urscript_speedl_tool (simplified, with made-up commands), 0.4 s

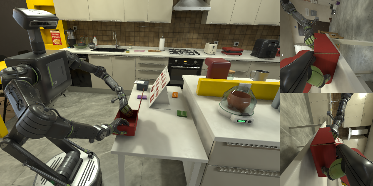R -79 606 727, 71 65 26, -11 -26 96, 13, tips 14 34 123, 21 63 125, 4 62 125, -13 61 122, -28 60 109. L -62 630 931, 65 69 -31, 25 19 95, 4, tips 11 -33 123, 19 -51 124, 3 -52 124, -13 -52 121, -27 -55 109. Base. Camera 1394, 1 43 90, 100 -2 0

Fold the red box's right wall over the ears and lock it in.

right: speedl(in_tool([0.014, -0.003, 0.004, 0.21, 0.13, -0.09]), a=5)
right: rq_move(200)
right: set_thumb([-0.009, -0.061, 0.022])
right: set_index([0.002, 0.037, 0.011])
right: set_middle([-0.001, 0.029, 0.010])
right: set_ring([-0.001, 0.022, 0.006])
right: set_little([-0.001, 0.010, 0.001])
left: speedl(in_tool([0.000, -0.001, 0.000, 0.00, 0.00, 0.00]), a=5)
left: rq_move(255)
left: set_thumb([0.000, 0.000, 0.000])
left: set_index([0.000, 0.000, 0.000])
left: set_middle([0.000, 0.000, 0.000])
left: set_ring([0.000, 0.000, 0.000])
left: set_little([0.000, 0.000, 0.000])
set_base([0.000, 0.000, -0.002])
